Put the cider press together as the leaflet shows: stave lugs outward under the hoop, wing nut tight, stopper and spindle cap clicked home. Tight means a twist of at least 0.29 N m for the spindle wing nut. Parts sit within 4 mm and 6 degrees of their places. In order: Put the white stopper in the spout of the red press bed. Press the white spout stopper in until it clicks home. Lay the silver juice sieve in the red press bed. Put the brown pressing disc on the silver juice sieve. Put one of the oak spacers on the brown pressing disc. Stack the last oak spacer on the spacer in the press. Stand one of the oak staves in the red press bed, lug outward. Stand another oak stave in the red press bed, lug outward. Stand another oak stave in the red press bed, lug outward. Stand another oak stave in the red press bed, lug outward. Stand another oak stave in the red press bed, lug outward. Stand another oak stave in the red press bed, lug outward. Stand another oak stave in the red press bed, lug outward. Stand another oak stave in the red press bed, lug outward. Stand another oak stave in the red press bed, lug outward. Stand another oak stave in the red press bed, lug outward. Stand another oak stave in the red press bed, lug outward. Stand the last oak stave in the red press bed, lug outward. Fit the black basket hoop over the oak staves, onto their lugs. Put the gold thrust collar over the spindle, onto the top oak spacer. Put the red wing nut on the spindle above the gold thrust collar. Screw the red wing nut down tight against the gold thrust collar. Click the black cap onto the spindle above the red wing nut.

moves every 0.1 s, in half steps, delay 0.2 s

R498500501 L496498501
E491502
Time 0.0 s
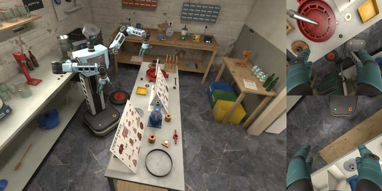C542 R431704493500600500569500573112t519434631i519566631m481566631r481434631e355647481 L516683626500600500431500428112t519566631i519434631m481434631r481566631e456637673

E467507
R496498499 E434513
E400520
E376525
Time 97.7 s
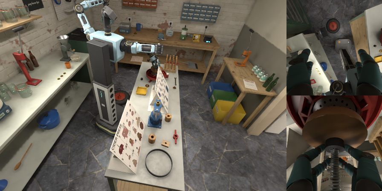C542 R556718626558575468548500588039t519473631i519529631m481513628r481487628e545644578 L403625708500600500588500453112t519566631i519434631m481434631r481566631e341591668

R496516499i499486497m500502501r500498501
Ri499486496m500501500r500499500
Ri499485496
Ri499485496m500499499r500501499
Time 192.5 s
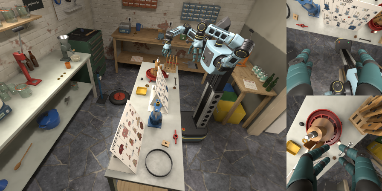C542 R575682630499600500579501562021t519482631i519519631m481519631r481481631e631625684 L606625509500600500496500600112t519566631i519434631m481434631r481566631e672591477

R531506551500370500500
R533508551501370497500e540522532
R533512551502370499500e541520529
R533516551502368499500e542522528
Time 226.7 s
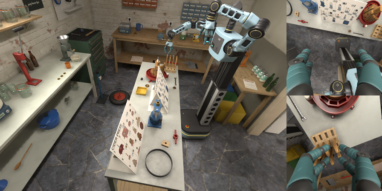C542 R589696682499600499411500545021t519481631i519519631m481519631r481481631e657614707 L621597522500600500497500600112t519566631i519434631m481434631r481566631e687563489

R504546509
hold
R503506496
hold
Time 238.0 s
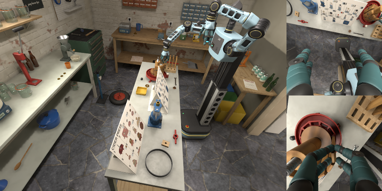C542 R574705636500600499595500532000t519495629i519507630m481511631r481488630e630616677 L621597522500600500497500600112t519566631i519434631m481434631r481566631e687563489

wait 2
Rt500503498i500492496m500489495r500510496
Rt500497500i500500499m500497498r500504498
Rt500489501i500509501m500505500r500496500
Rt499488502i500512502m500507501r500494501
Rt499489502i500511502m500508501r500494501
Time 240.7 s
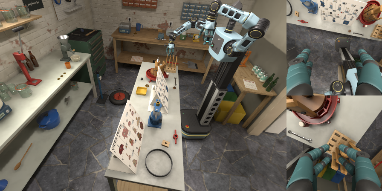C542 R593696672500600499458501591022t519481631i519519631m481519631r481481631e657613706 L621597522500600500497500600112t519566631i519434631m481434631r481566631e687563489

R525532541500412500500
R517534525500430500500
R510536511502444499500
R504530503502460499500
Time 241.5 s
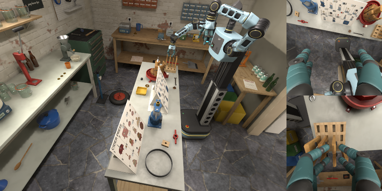C542 R600707685501600500402501521022t519481631i519519631m481519631r481481631e664618711 L621597522500600500497500600112t519566631i519434631m481434631r481566631e687563489

hold
R502500499
hold
hold
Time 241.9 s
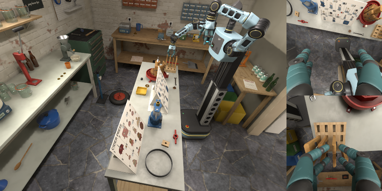C542 R601707685500600500402500520022t519481631i519519631m481519631r481481631e664618711 L621597522500600500497500600112t519566631i519434631m481434631r481566631e687563489

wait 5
R501498497
hold
hold
hold
R504512498
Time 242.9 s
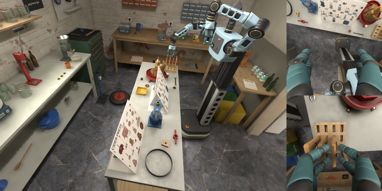C542 R600707685500600500402500521022t519481631i519519631m481519631r481481631e664618711 L621597522500600500497500600112t519566631i519434631m481434631r481566631e687563489

R504528498
R504540498e488516493
R504538498
R504526498
hold
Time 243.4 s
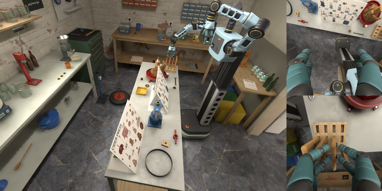C542 R600712685501600500402501521022t519481631i519519631m481519631r481481631e662620710 L621597522500600500497500600112t519566631i519434631m481434631r481566631e687564489

hold
hold
hold
Rt500506500i500495500m500495500r500506500
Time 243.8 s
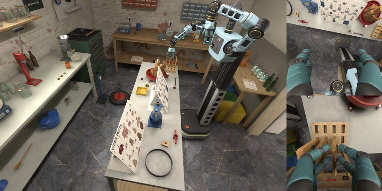C542 R601714685500600500402500521022t519481631i519519631m481519631r481481631e662620710 L621597522500600500497500600112t519566631i519434631m481434631r481566631e687564489

hold
Rt500506500i500495500m500495500r500506500
Rt500506500i500495500m500495500r500506500
Rt500506500i500495500m500495500r500506500
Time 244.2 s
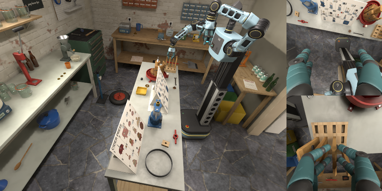C542 R601714685500600500402500521014t519485631i519516631m481516631r481485631e662620710 L621597522500600500497500600112t519566631i519434631m481434631r481566631e687564489

Rt500502500i500497500m500499500r500501500
Rt500503498i500494497m500494497r500506497
Rt500506496i500489495m500489495r500511495
R502496499t500509495i500486493m500486493r500515493
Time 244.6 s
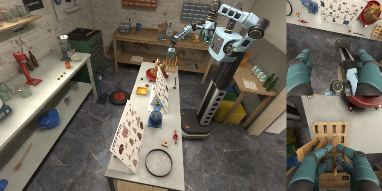C542 R601714685500600500402500521008t519489632i519513632m481513632r481488632e662620710 L621597522500600500497500600112t519566631i519434631m481434631r481566631e687564489

R502480499m500487494
R501458497500502500500t499507497i500488495
R493434490500514500500t499503499i500494497m500490496r500511495
R481418480500532500500m500489496r500512495
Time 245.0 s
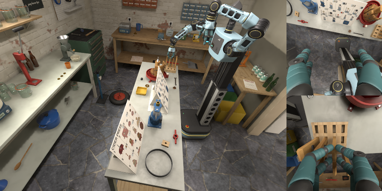C542 R601713685500600500402500521000t519494629i519507629m481512631r481489631e663620710 L621597522500600500497500600112t519566631i519434631m481434631r481566631e687564489

R464408462500564500500t500504499i500492497m500488495r500513494
R447404446500590500500
R435402436502608499500
R432402431502616499500
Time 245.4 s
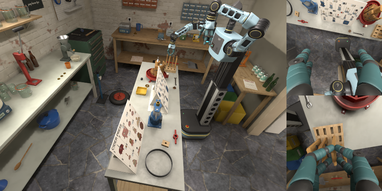C542 R598700682500600500408500538000t519494629i519507629m481512631r481489631e663617710 L622597522500600500497500600112t519566631i519434631m481434631r481566631e687564489

R432400431500618500500e431462451
R432400431500618500500e435454445
R433400433500618500500
R435400432500616500500
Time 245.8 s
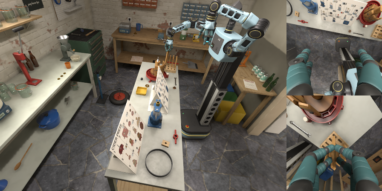C542 R584681669501600500461500592000t519494629i519507629m481512631r481489631e650610701 L621597522500600500497500600112t519566631i519434631m481434631r481566631e687563489

R436404433501612502500
R440412438501604502500
R451428451501584502500
R467448465501562502500
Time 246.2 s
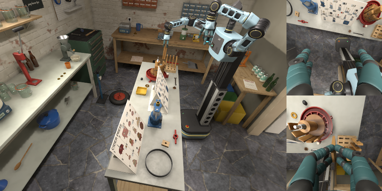C542 R573666658501600499522500597000t519494629i519507629m481512631r481489631e641605692 L621597522500600500497500600112t519566631i519434631m481434631r481566631e687563489

R484470481501536502500
hold
hold
R503498501
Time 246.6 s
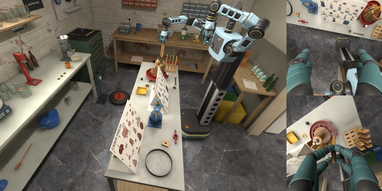C542 R565655651501600500561500579000t519494629i519507629m481512631r481489631e636601683 L621597522500600500497500600112t519566631i519434631m481434631r481566631e687563489

hold
hold
hold
R511510495500510500500
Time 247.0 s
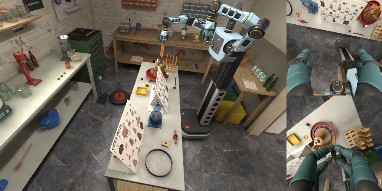C542 R565655651500600500562500578000t519494629i519507629m481512631r481489631e635601683 L621597522500600500497500600112t519566631i519434631m481434631r481566631e687563489

R518524491499518503500
R517558489499516503500
R511588490
R505610488500504500500
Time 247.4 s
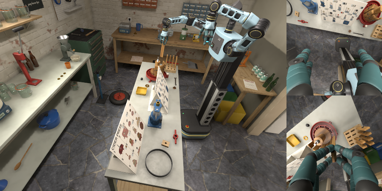C542 R566657650500600500566500575000t519494629i519507629m481512631r481489631e636601684 L621597522500600500497500600112t519566631i519434631m481434631r481566631e687563489

R503618487e486540489
R503614487
R503604487
R504586489
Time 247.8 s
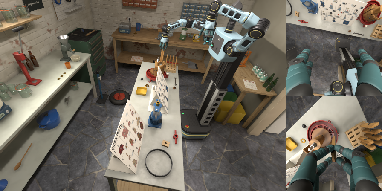C542 R567674648500600500569500572000t519494629i519507629m481512631r481489631e635607684 L621597522500600500497500600112t519566631i519434631m481434631r481566631e687563489

R505566491
R504540496
hold
R502504499
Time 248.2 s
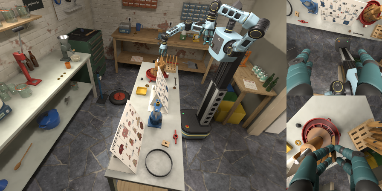C542 R567692646500600500569500572000t519494629i519507629m481512631r481489631e632615681 L621597522500600500497500600112t519566631i519434631m481434631r481566631e687563489

hold
hold
hold
hold
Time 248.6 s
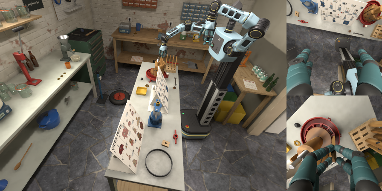C542 R567694646499600500569501572000t519494629i519507629m481512631r481489631e632615681 L621597522500600500497500600112t519566631i519434631m481434631r481566631e687563489

R502498499
R501502497
R501506493500498500500
R501508493
R501508493
R501510497
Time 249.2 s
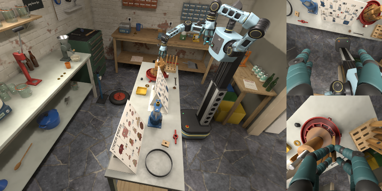C542 R567695645499600500569501573000t519494629i519507629m481512631r481489631e632616680 L621597522500600500497500600112t519566631i519434631m481434631r481566631e687563489

R502512499
R504512500
R504512500
R503512501
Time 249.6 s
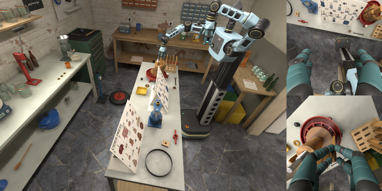C542 R567697644499600500569501573000t519494629i519507629m481512631r481489631e631617679 L621597522500600500497500600112t519566631i519434631m481434631r481566631e687563489

R503512501
R502512499
R502512499
R503512501
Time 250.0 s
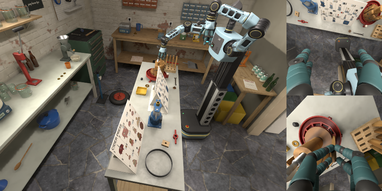C542 R567699644499600500569501573000t519494629i519507629m481512631r481489631e631618679 L621597522500600500497500600112t519566631i519434631m481434631r481566631e687563489

R504512500
R504512500
R503512501
R503512501
